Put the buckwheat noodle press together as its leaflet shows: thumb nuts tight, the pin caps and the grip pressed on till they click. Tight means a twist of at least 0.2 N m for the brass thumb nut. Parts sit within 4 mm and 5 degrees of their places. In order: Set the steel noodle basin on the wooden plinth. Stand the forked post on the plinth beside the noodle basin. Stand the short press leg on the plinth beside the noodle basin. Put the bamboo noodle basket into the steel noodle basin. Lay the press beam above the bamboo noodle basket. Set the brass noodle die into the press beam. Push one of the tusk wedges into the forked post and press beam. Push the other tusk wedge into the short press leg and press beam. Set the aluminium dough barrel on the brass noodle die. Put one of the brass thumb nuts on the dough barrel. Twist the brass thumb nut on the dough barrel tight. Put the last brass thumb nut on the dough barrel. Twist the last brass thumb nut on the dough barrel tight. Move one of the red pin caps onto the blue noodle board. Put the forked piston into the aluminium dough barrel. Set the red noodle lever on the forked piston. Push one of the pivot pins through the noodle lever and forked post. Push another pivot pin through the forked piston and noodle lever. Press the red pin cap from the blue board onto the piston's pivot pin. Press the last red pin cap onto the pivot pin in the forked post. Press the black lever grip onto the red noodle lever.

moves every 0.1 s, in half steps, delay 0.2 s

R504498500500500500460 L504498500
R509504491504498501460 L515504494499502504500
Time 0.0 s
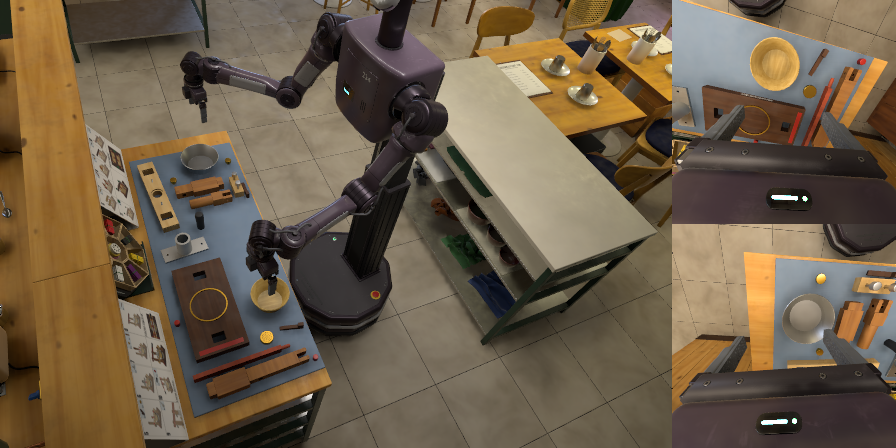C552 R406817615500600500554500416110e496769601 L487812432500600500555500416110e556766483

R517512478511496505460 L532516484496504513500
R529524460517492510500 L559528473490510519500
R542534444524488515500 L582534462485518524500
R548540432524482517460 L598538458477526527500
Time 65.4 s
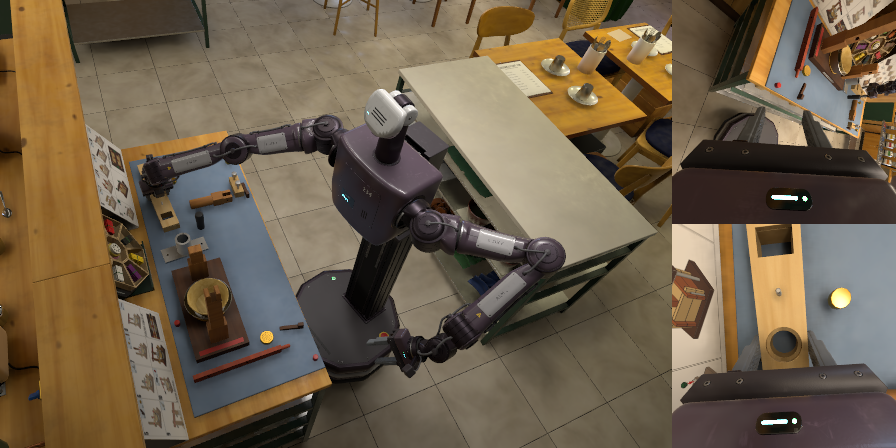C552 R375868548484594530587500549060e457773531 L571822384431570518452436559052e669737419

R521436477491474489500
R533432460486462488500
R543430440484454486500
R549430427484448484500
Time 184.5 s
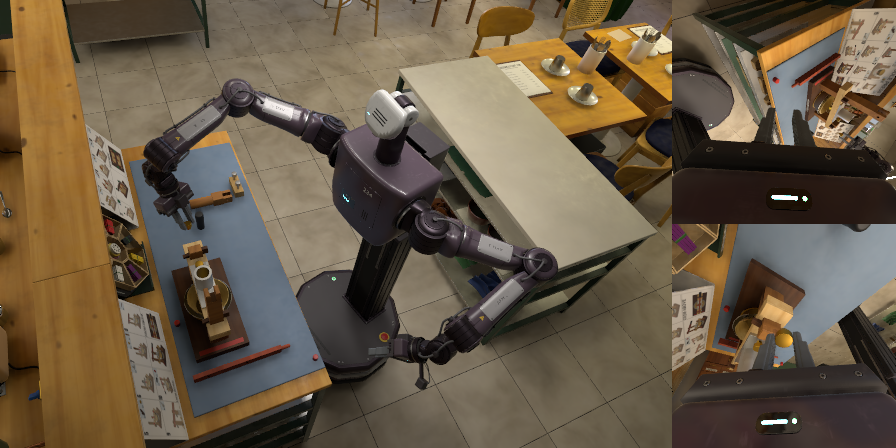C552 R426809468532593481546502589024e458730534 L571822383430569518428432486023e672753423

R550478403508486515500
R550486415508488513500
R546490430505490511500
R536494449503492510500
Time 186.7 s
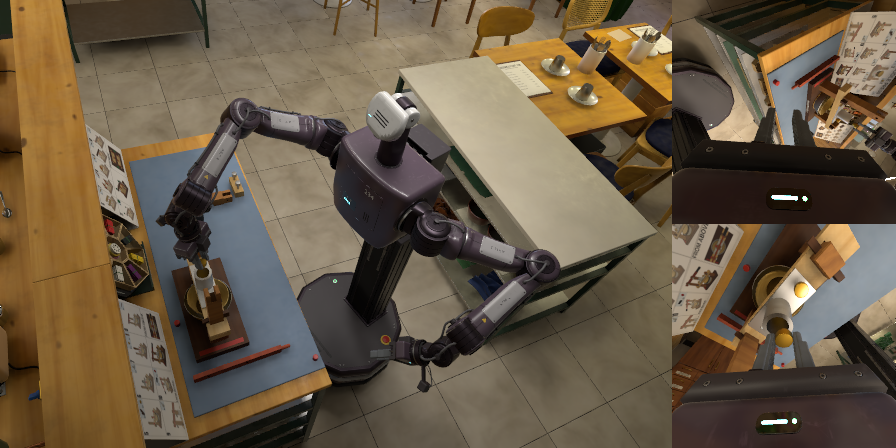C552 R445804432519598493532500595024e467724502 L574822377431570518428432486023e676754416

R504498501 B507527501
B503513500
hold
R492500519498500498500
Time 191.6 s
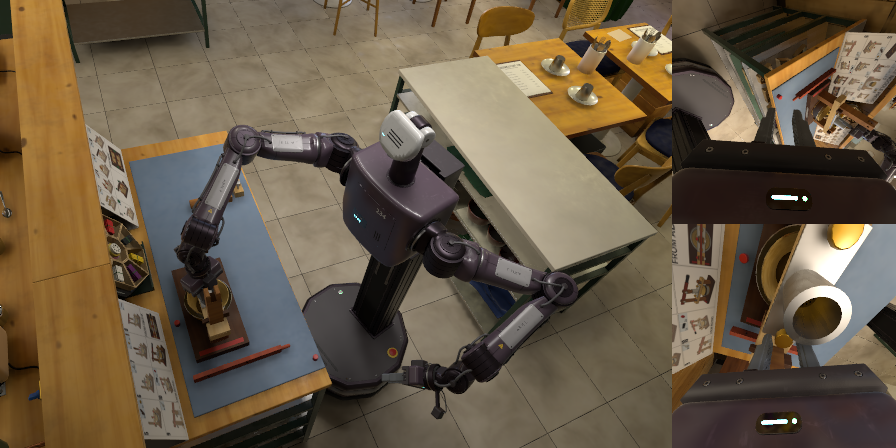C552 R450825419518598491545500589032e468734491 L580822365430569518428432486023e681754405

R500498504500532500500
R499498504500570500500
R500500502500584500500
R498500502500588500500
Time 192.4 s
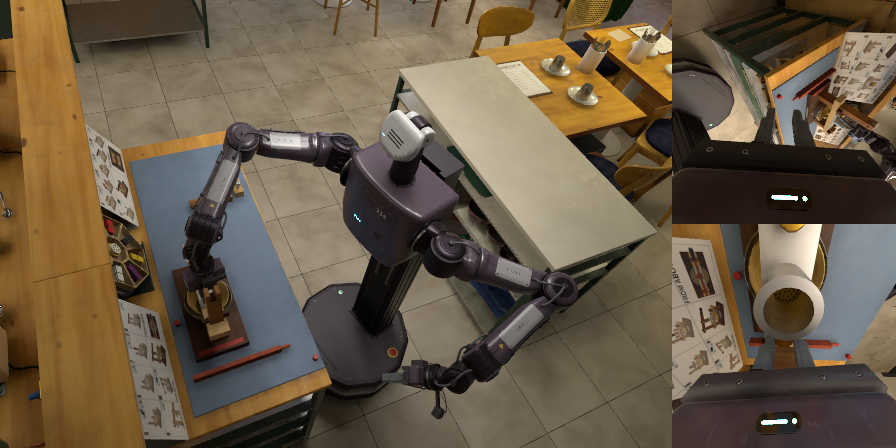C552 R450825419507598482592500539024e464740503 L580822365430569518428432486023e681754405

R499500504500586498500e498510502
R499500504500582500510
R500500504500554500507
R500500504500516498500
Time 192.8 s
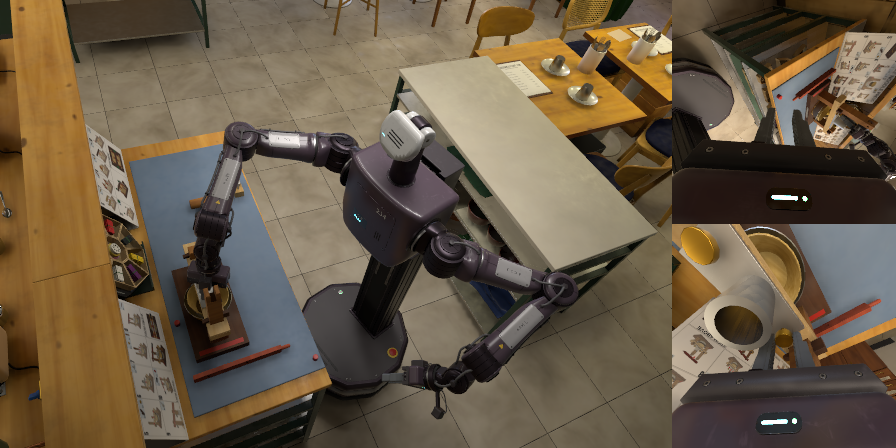C552 R449825419494598481597500474024e464743504 L580822365430569518428432486023e681754405

R500500504500468498500
R502498502500430500500
R502498502500416500500e503484494
R502498502500412500500
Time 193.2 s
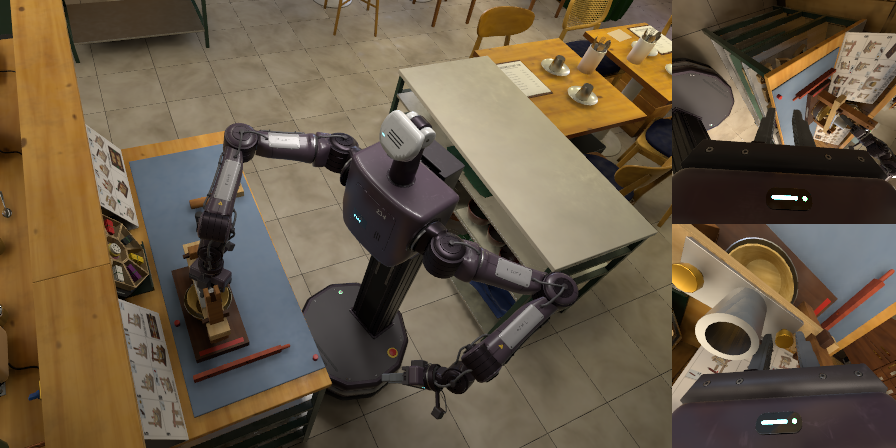C552 R449825419495598481597500476031e464743504 L580822365430569518428432486023e681754405

R502498502498412500500
R502498502498414500500
R502498504500412500500
R502498504500412502500e514478454
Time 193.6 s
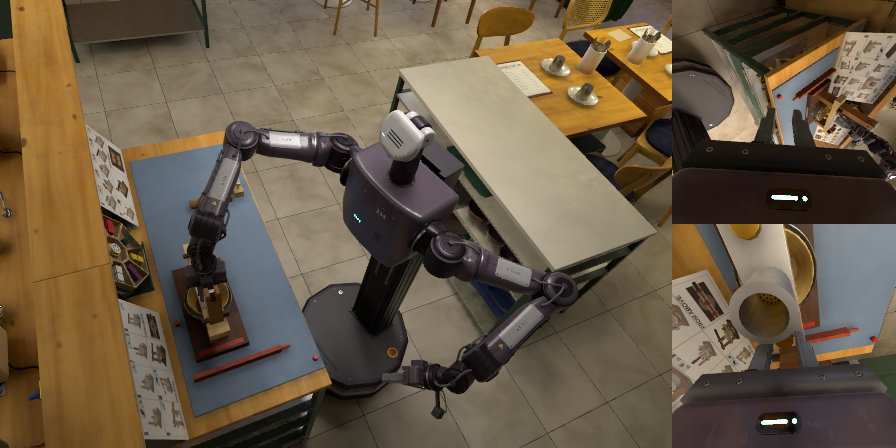C552 R450825419509598482591500541031e465740501 L580822365430569518428432486023e681754405

R502498504500412502500
R500498504500418500484
R500498502500448500500
R500500504500478500500
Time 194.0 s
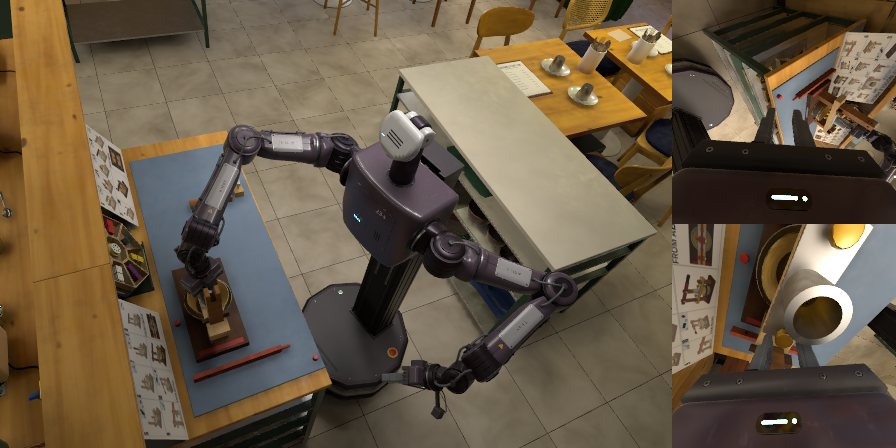C552 R450825419517598491545500589031e468735491 L580822365430569518428432486023e681754405

hold
hold
hold
hold
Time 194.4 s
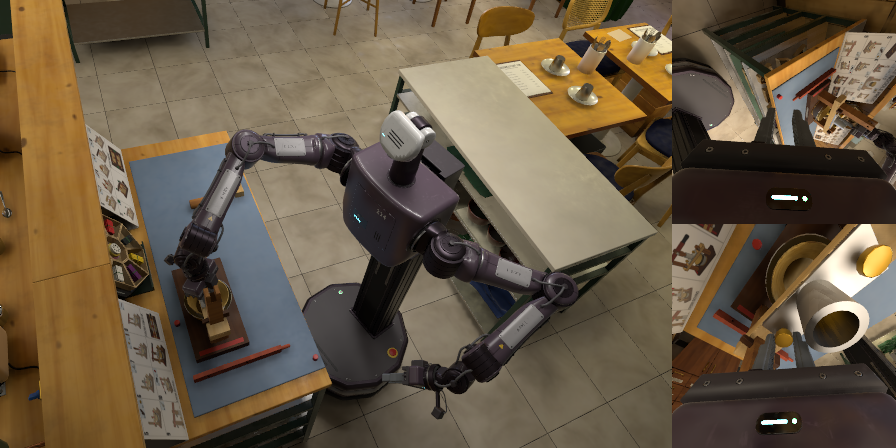C552 R450825419519598495530499596024e469735489 L580822365430569518428432486023e681754405

hold
R500500502498538500500
R498500502498574500500e483514540
R498500502498586500500
R498500502500588500500
R498500502500588500500
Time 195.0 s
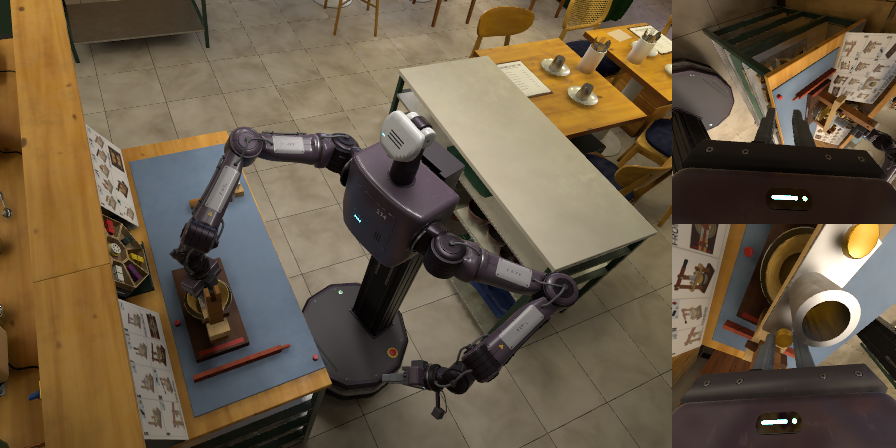C552 R450825419516598488561500579024e466737497 L580822365430569518428432486023e681753405

R498500502500586500500
R499500504500586500500
R499500504500588500500e497510510
R499500504500588500500
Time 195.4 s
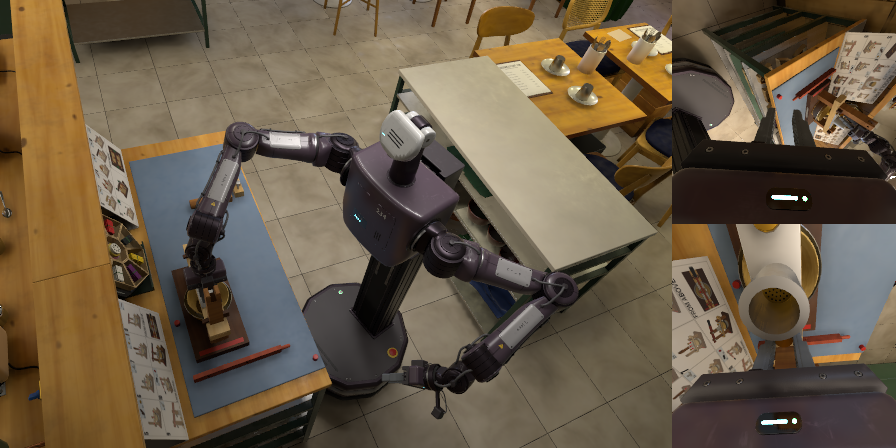C552 R450825419504598481597500523024e464742504 L580822365430569518428432486023e681753405

R499500504500580500510
R500500504498554500508
R500500504498516500500
R500500504500468498500
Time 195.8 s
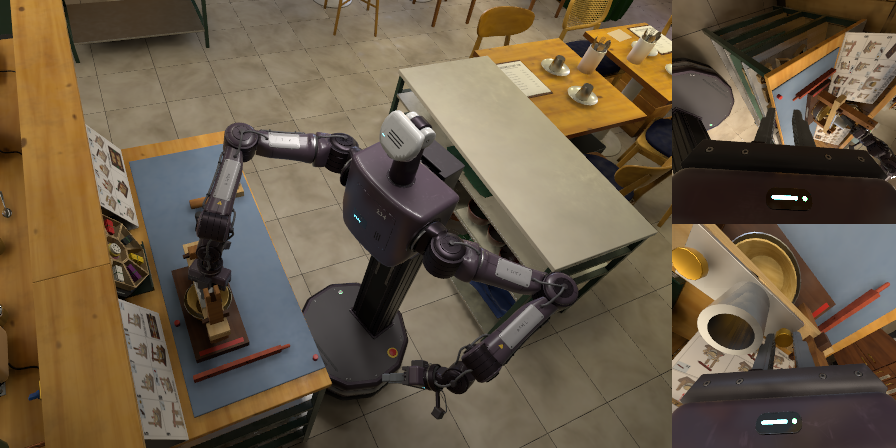C552 R449825419492598482593501462024e463744504 L580822365430569518428432486023e681754405

R502498502500430500500e502488498
R502498500500416500500
R502498500500414500500
R502498502500412500500
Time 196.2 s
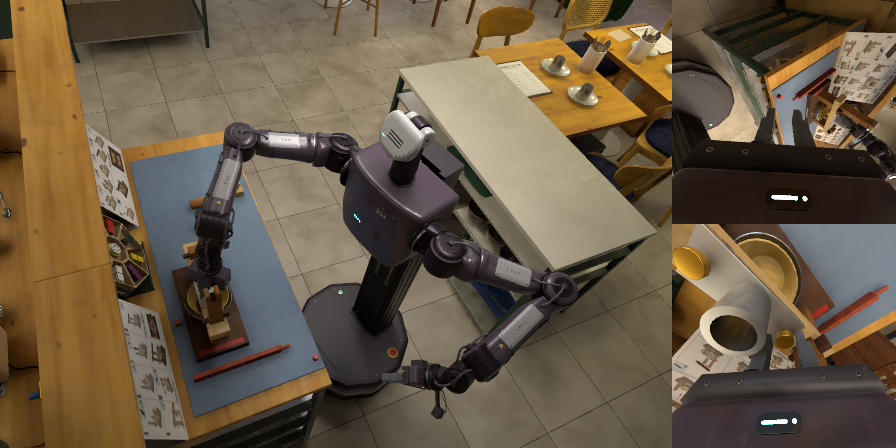C552 R449825419498598480600500492032e464742504 L580822365430569518428432486023e681754405

R502498504500412500500e508480471
R502498504500412500500
R502498504498412500500
R502500504498414500500
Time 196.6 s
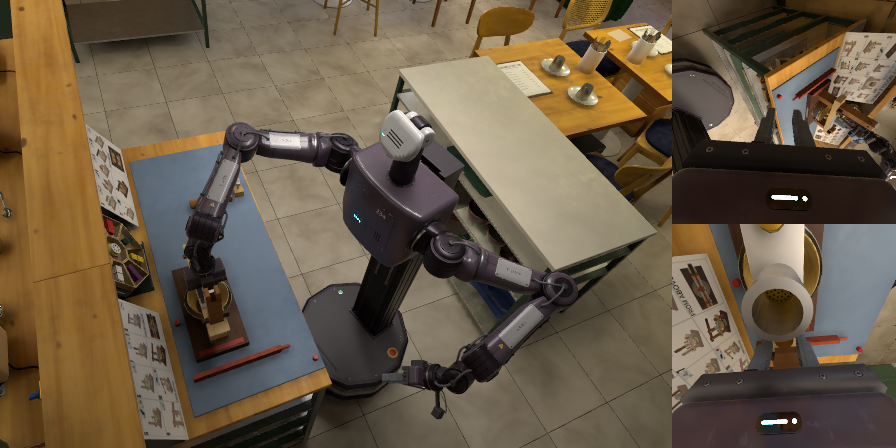C552 R450825419511598484583500556032e465739498 L580822365430569518428432486023e681754405

R500500504500420502483
R500498504500446502500
R502498504500484500500
R500500504500532500500e494504515
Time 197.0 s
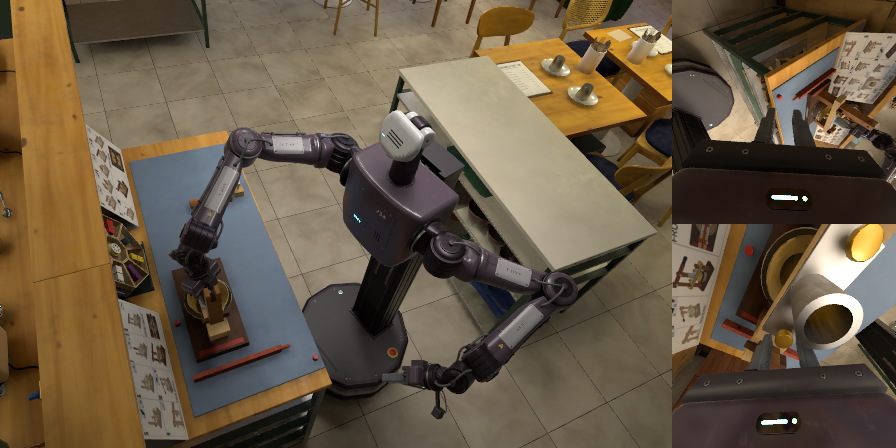C552 R450825419518598493535500594032e469735490 L580822365430569518428432486023e681754405

R499500504500568500500
R498500502500584500500
R498500502500588500500
R498500502498588500500
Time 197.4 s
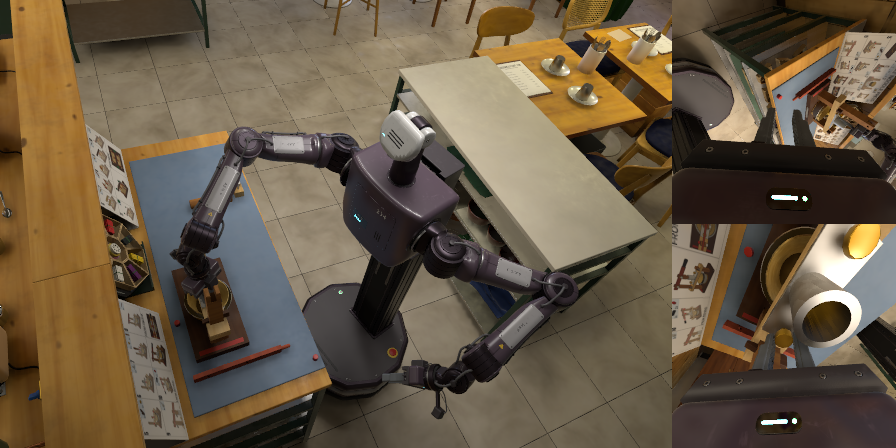C552 R450825419516598488561500579024e466738496 L580822365430569518428432486023e681754405

R498500502498588500500e492516531
R498500502500588500500
R499500504500586500500
R499500504500586498500
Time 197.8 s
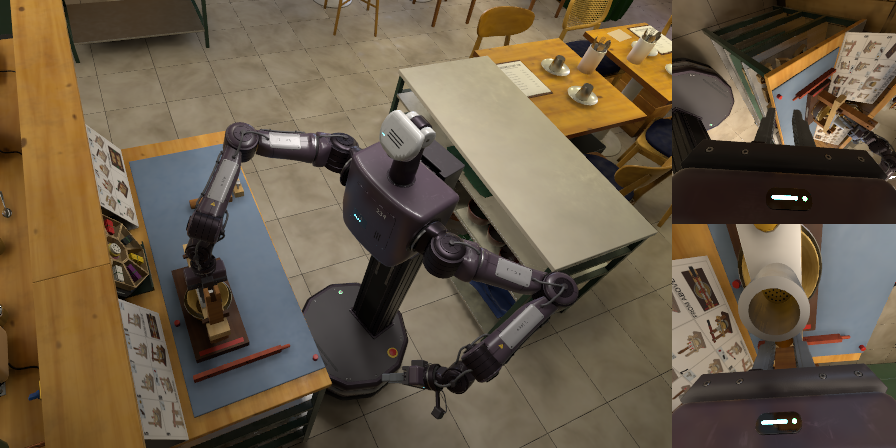C552 R450825419504598481597500523024e464742503 L580822365430569518428432486023e681754405

R499500504500582498510e500508496
R500500504500554500508
R500500504500516500500
R500500504500470498500
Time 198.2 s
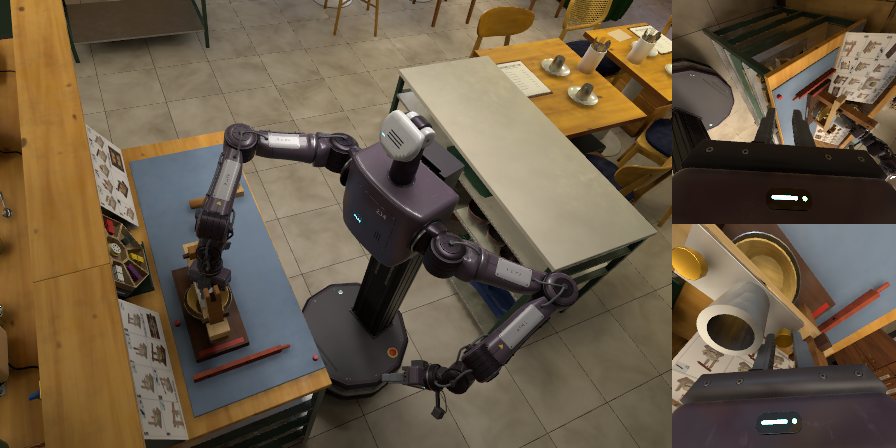C552 R449825419492598482593500462024e464744504 L580822365430569518428432486023e681754405

R502498502500432500500
R502498502498414500500
R502498502500412500500e504484485
R502498502500412500500
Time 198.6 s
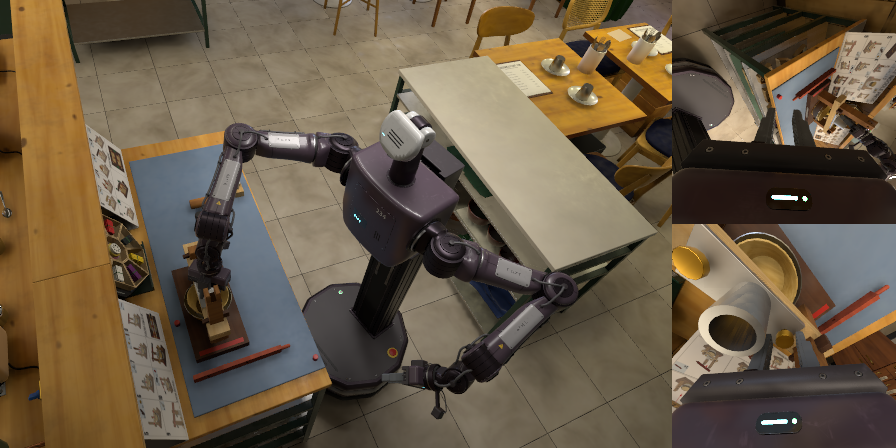C552 R449825419498598480600500492032e464743504 L580822365430569518428432486023e681754405

R502496502500412500500
R502500504500414500500
R502498504500414500500e515476456
R502498504500412500500
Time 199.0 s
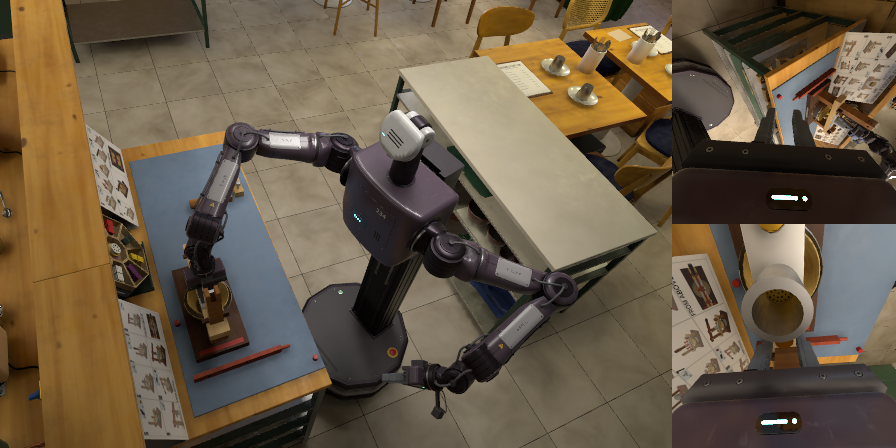C552 R450825419511598484583500556032e465740498 L580822365430569518428432486023e681754405

R500498502498418500483
R500500504498448500500
R500498504500478502500
hold
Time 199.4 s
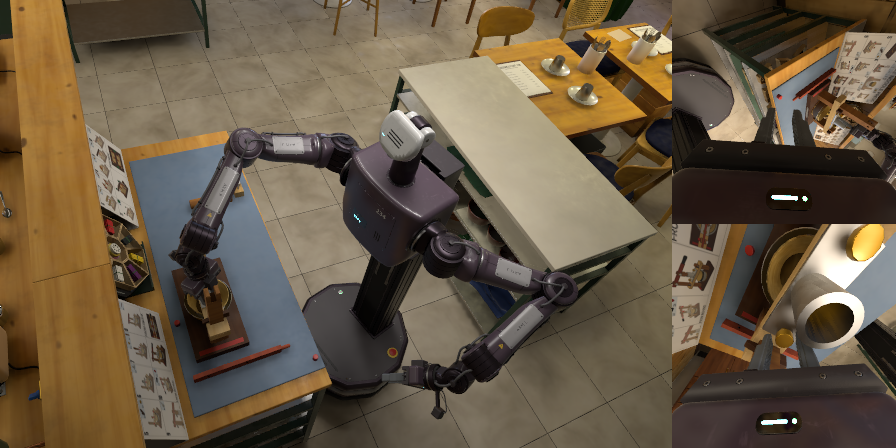C552 R450825419519598493535500594032e469735490 L580822365430569518428432486023e681754405

R500500504500498500500
hold
hold
hold
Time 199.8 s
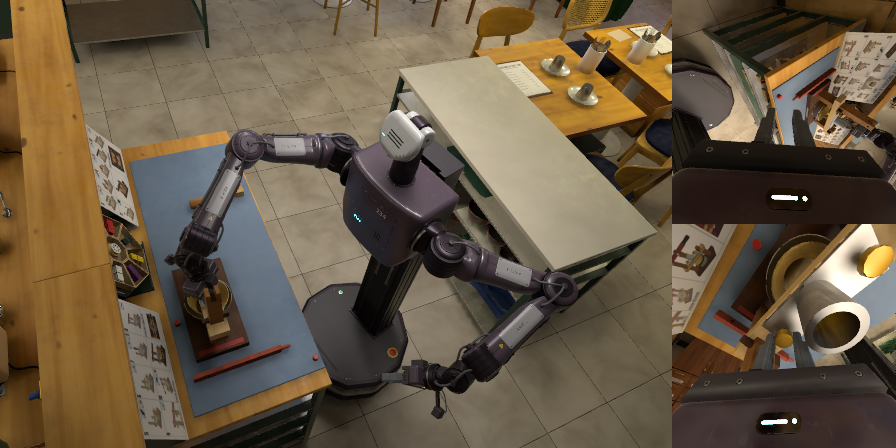C552 R450825419519598494529500596025e469735489 L580822365430569518428432486023e681754405

hold
R500500502498538500500
R500500502498576500500
R500500502500586500500
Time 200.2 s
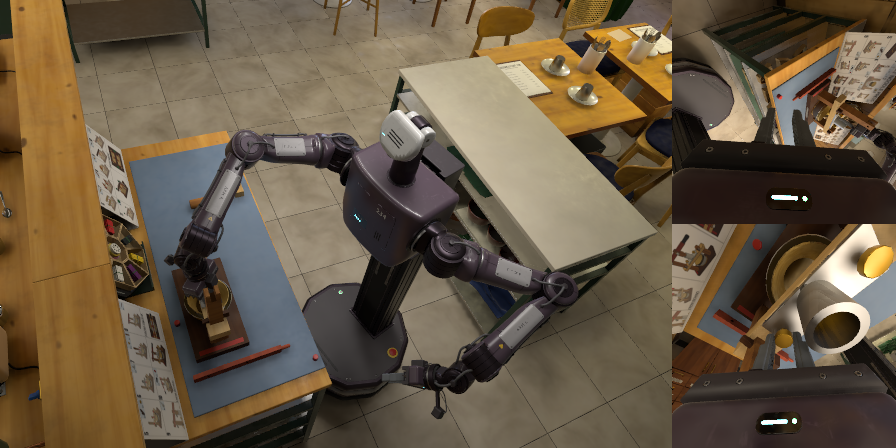C552 R450825419518598492540500592024e468736491 L580822365430569518428432486023e681754405

R498500502500586498500e487520540
R498500502498588498500
R498500502500588500500
R498500502500586500500e496512515
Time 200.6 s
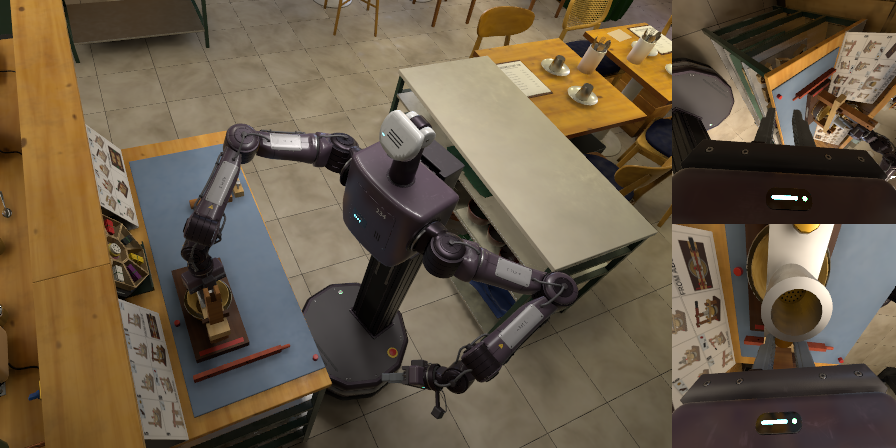C552 R450825419509598482588500547024e464741501 L580822365430569518428432486023e681754405

R498500502500586500500
R498500502500588500500
R498500502500582500510
R500500502498554500507
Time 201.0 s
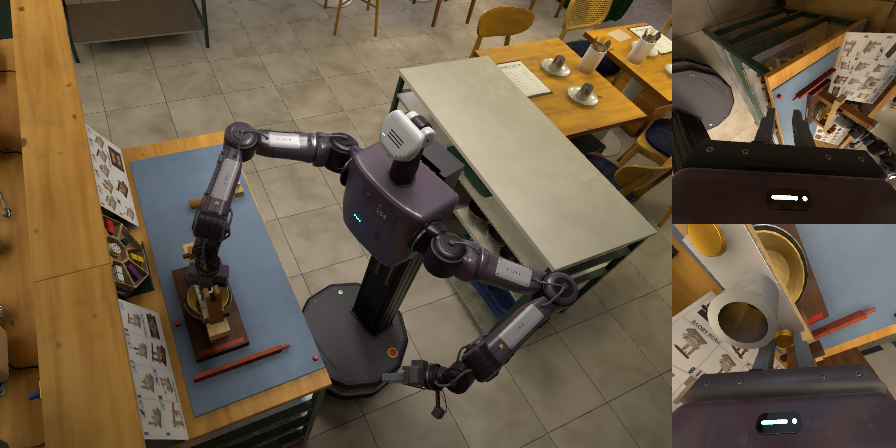C552 R449825419496598481598500481024e464744504 L580822365430569518428432486023e681754405

R500500502498516500500
R500500502500468498500
R502500502500430500500e502484500
R502498502500416500500
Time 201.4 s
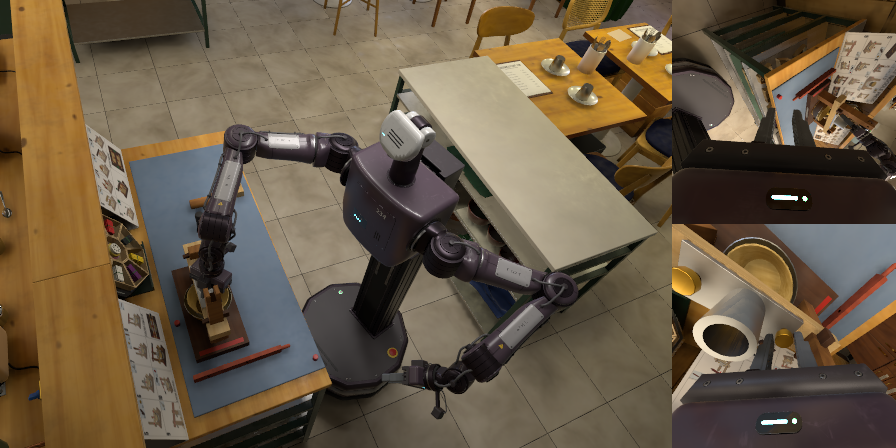C552 R449825419494598481595500469031e463745504 L580822365430569518428432486023e681754405

R502496504500414500500
R502498504500412500500
R502500504500412500500
R502500504500412500500
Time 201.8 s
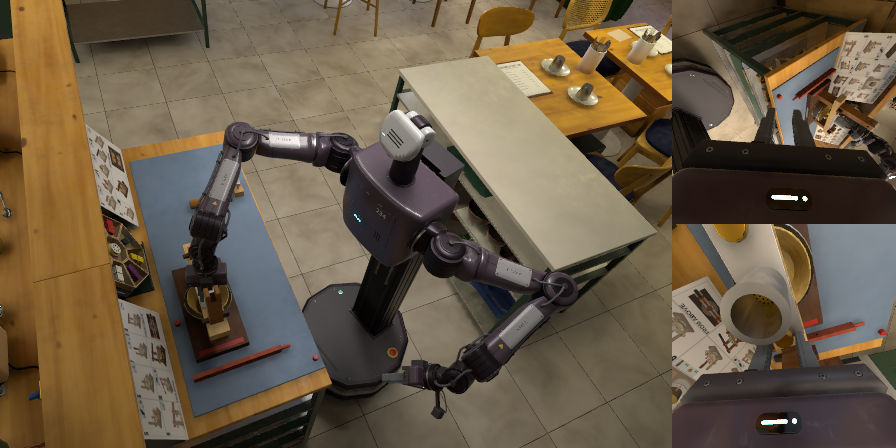C552 R450825419507598482594500534031e464741502 L580822365430569518428432486023e681753405

R502498504498412500500e514478454
R502498504498414500500
R500498504500420502484
R500498504500446502500
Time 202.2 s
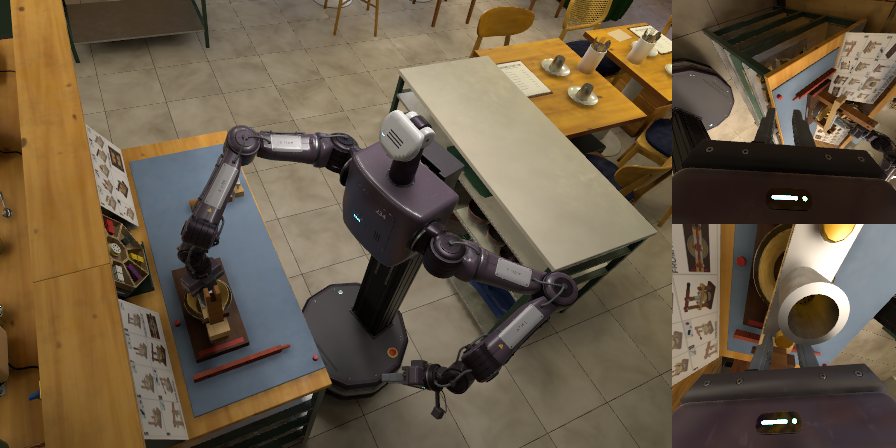C552 R450825419517598489553500585031e467737494 L580822365430569518428432486023e681754405

R500498502500484500500
R500500504500532500500
R500500504500568500500
R500500502498584500500
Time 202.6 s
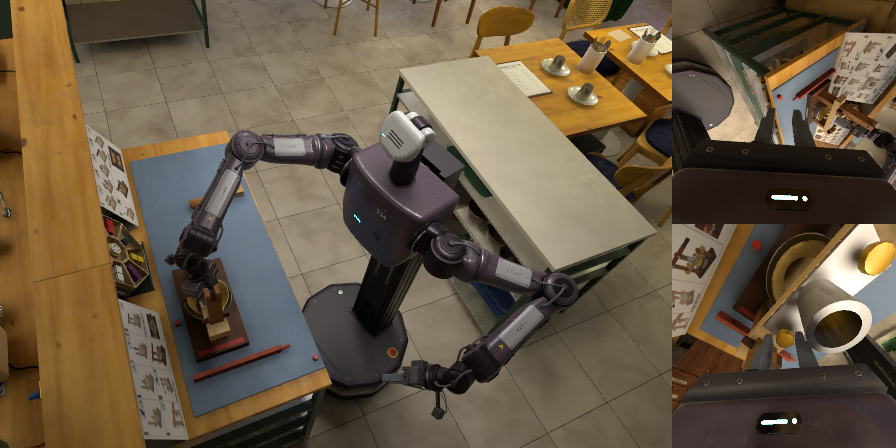C552 R450825419518598492541500591025e468736491 L580822365430569518428432486023e681754405

R498500500498588500500e487516540
R498500500498588500500
R498500502498588500500
R498500502500586498500
